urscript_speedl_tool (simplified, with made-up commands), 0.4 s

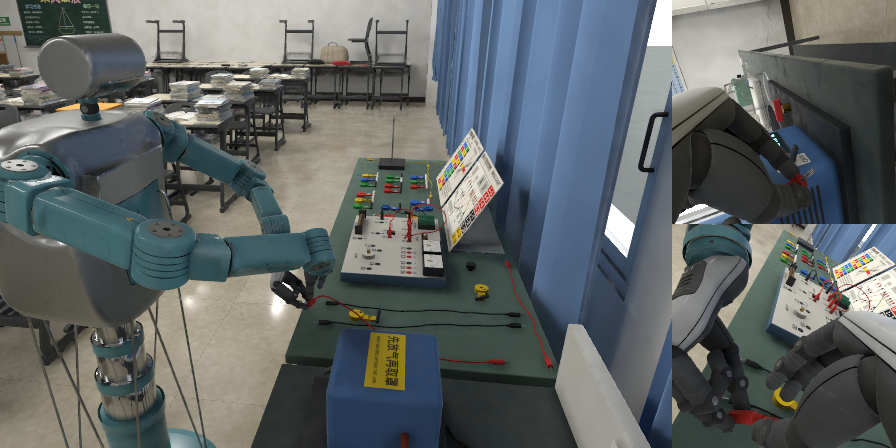R -52 576 989, -16 96 22, 33 -16 93, 26, tips 15 26 124, 24 67 125, 7 67 126. L -73 629 1010, 73 57 -38, 46 0 89, 1, tips 15 -35 125, 16 -58 125, 7 -44 66. Base. Camera 759, 0 39 92, 100 0 0

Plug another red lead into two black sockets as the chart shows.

right: speedl(in_tool([-0.006, 0.003, 0.080, -0.05, 0.00, 0.03]), a=5)
right: rq_move(186)
right: set_thumb([0.000, 0.000, 0.000])
right: set_index([0.000, 0.000, 0.000])
right: set_middle([0.000, 0.000, 0.000])
left: speedl(in_tool([0.000, 0.000, 0.000, 0.00, 0.00, 0.00]), a=5)
left: rq_move(255)
left: set_thumb([0.000, 0.000, 0.000])
left: set_index([0.000, 0.000, 0.000])
left: set_middle([0.000, 0.000, 0.000])
set_base([0.000, 0.000, 0.000])
